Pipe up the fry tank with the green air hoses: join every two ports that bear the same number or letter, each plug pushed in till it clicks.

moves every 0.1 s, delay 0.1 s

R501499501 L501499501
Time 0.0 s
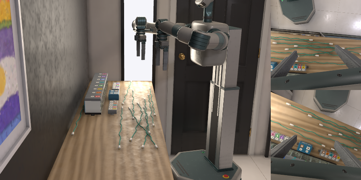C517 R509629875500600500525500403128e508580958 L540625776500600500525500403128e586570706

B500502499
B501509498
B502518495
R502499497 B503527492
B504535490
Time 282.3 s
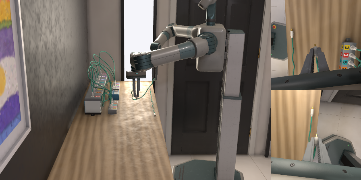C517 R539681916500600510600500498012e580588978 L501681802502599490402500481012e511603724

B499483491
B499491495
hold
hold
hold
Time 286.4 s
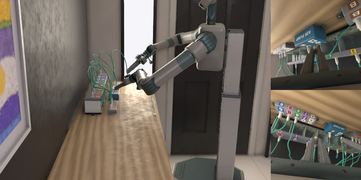C517 R481667922425562476531500405012e598609990 L461687871430553548444500417012e523647755

R482493501497511510500 L481503505
R490495501 L490501503
L495499500
hold
hold
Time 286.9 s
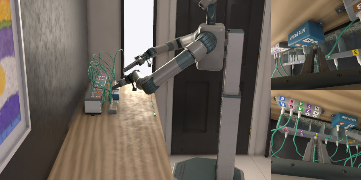C517 R475665923417553483519500402012e597617987 L454689873429552548444500417012e522647758

hold
hold
hold
R500499498501500500500
R500499497
hold
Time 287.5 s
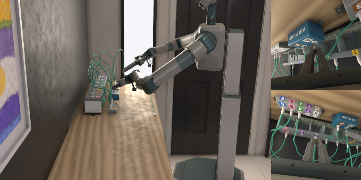C517 R475666923417553484519500402012e597617987 L454689873429552548444500417012e522647758

R501499498
hold
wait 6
L501501500
L501504500
L501506500
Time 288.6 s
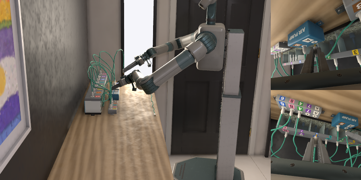C517 R475666923417553484519500402012e596618987 L454689873429552548444500417012e522647758

L501506500
L501507499499500499500
L501507498
hold
L501505498
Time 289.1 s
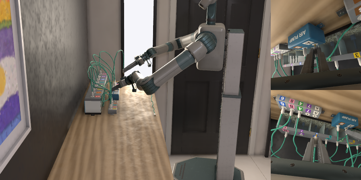C517 R475666923417553484519500402012e596618987 L454691873430553548444500417012e523648759

L501505498499499498500
hold
hold
L501504498499500499500
hold
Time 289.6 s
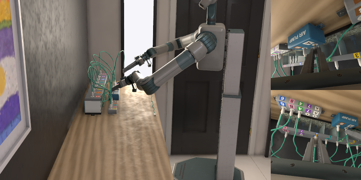C517 R475666923417553484519500402012e596618987 L454691873430553547444500417012e523648759

L501507497
L501512497498500498500
L501516496498499497500
L501520495497499496500
L502523494497499495500e498499505
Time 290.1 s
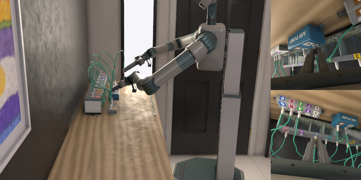C517 R475665923417553484519500402012e596618987 L454692873430553548444500417012e523648759

L502527493496499494500
L502531492495499493500
L502535491494498492500
L502536491493498491500
hold
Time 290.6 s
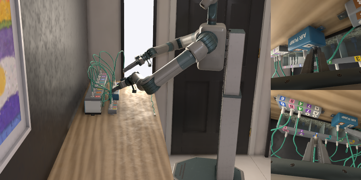C517 R475665923416553484519500402012e596618987 L454694873430554547444501417012e523648760

L502526493495499494500
L502518495497499497500
L501509497498500499500
L501501498500500501500
L501498499500500501500
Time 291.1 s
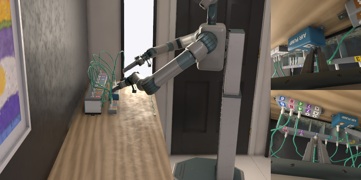C517 R475666923417553484519500402012e596618986 L454694873430554547444500417012e523649760

hold
hold
hold
hold
hold
R502506499500501500500 L501498499500500501510
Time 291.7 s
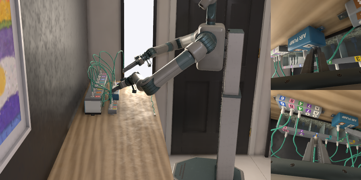C517 R475666923417553484519500402012e596618987 L454694873430553547444500417012e523649759

R502515499500503500500
R503532500500505500500 L503497497
R502545501500508500500 L506495496
R496553501500510500500 L511492492e499496491
R487553502500510500500 L516487490
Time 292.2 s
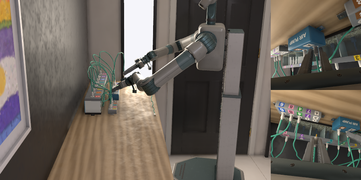C517 R475674923416553488515500401012e597624985 L455693873429553547444500417022e524649759

R474545501500509500500e478534472 L522480489
R464535500500508500500e470525471 L528474490
R459523499 L535466494
R460514499 L539461497
R468507499 L537456499
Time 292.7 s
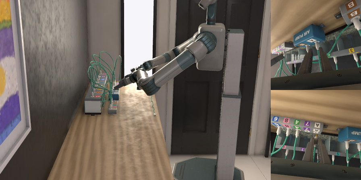C517 R465692924415553497503500400012e589637974 L464685870429553547444500417022e523647754

R478504500 L532455500e491488501
R487501500 L522461500
L513470499
L506482499
hold
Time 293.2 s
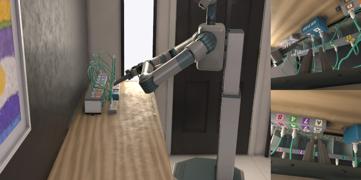C517 R455694924415553498502500400012e582638969 L475669870429553547444500417022e521644754

hold
hold
hold
hold
hold
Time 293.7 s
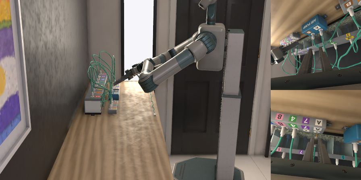C517 R455694924415553498502500400012e582638969 L476667870429553547444500417022e520643754

hold
hold
hold
hold
R501501499
R501504499
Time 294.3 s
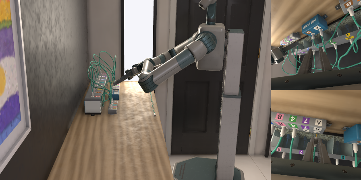C517 R455694924415553498502500400012e582638969 L476667870429553547444500417022e520643754

R501506499
R501506500
R501506500501501500500
R501507500
hold
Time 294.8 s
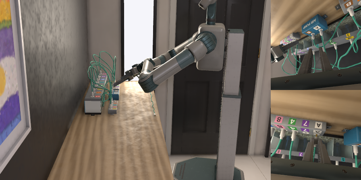C517 R455696924415553498502500400012e582639968 L476667870429553547444500417022e520643754

R502505499500500499500
hold
hold
L501499500
hold
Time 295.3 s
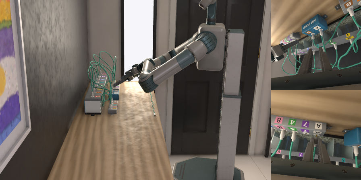C517 R455697924415553499501500400012e583640968 L476667870429553547444500417022e520643754

R502506500500500498500
R503511500500500497500
R503515500500500496500
R504519501500501495500
R504521501500501495500
R505525502500501494500e493499496
R506529503500501492500
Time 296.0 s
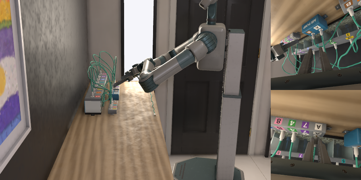C517 R455698924415553499501500400012e582640967 L476666870429552547444500417022e520643754

R507533503500501491500
R507534503500501491500
hold
R506527503500501493500
R505519502500501495500
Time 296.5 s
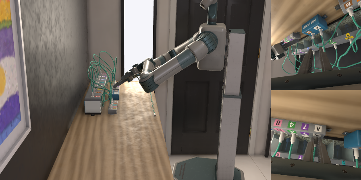C517 R455699924416554499501500400012e581640967 L476666869429552547444500417022e520643754

R503511500500500497500
R502503499500500500500
R501499499500499501500
R501498499
hold
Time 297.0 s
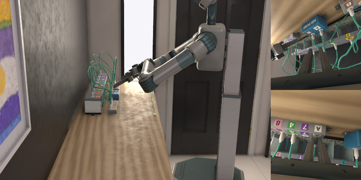C517 R455699924415553499501500400012e582641967 L475667870429553547444500417022e520643754

hold
hold
hold
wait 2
R501498499500500500510 L504501496499501498500
L508503492497503495500
